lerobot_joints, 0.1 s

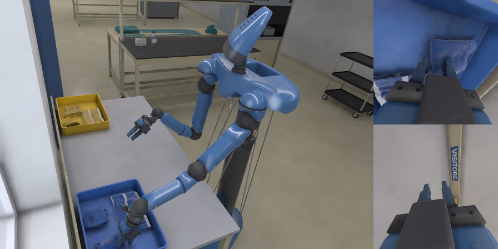R joints 12 -2 131 9 -80 -99, 540 -275 1018, 77 0 -64, 64 0 77, 31. L joints 10 49 36 3 -67 79, 753 324 865, 32 0 -95, 95 -1 32, 44. Torso joints 687. Base. Camera 954 1096 2045, -43 -73 -54, -89 44 11
{"right_j1.pos": 11.7, "right_j2.pos": -1.6, "right_j3.pos": 131.3, "right_j4.pos": 9.2, "right_j5.pos": -80.3, "right_j6.pos": -99.3, "right_grip.pos": 33, "left_j1.pos": 10.2, "left_j2.pos": 49.3, "left_j3.pos": 35.6, "left_j4.pos": 3.5, "left_j5.pos": -66.8, "left_j6.pos": 78.6, "left_grip.pos": 46, "t1.pos": 686.7, "forward.pos": 0.0, "left.pos": 0.0, "turn_left.pos": 0.0}

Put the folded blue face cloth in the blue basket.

{"right_j1.pos": 11.7, "right_j2.pos": -1.6, "right_j3.pos": 131.3, "right_j4.pos": 9.2, "right_j5.pos": -80.3, "right_j6.pos": -99.3, "right_grip.pos": 33, "left_j1.pos": 10.3, "left_j2.pos": 46.3, "left_j3.pos": 43.8, "left_j4.pos": 3.4, "left_j5.pos": -72.1, "left_j6.pos": 78.8, "left_grip.pos": 46, "t1.pos": 686.7, "forward.pos": 0.1, "left.pos": 0.0, "turn_left.pos": 0.0}
